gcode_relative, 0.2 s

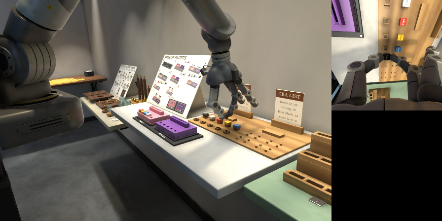R 595 -228 82, 12 -3 -99, 97 -19 13, 15, tips 0 -20 176, 30 109 170, 0 18 178, -30 108 170. Base. Camera -45 -681 327, 61 74 -29, 76 -65 -7

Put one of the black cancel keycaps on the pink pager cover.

G91 G1 X-9.7 Y26.2 Z25.6 A0.0 B0.0 C0.0 S0.9
